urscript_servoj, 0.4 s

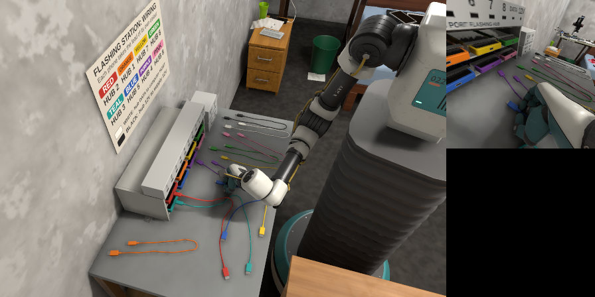R joints -7 15 87 -23 -103 158, 256 -463 796, 21 -38 -90, -87 -49 0, 3, tips 17 33 106, 18 57 108, 6 43 74, -10 40 66, -21 39 59. Torso joints 437. Base. Camera 820 -127 1768, -55 -34 -76, -52 85 0
servoj([-0.1199, 0.2554, 1.5219, -0.4059, -1.7984, 2.7542])
rq_move(248)
set_thumb([0.017, 0.033, 0.106])
set_index([0.018, 0.057, 0.108])
set_middle([0.006, 0.043, 0.074])
set_ring([-0.010, 0.040, 0.066])
set_little([-0.021, 0.039, 0.059])
set_torso([0.437])
set_base([0.000, 0.000, 0.0000])

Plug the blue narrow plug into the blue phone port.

servoj([-0.1198, 0.2542, 1.5185, -0.4040, -1.7938, 2.7558])
rq_move(252)
set_thumb([0.017, 0.031, 0.106])
set_index([0.020, 0.049, 0.107])
set_base([0.000, 0.000, 0.0001])
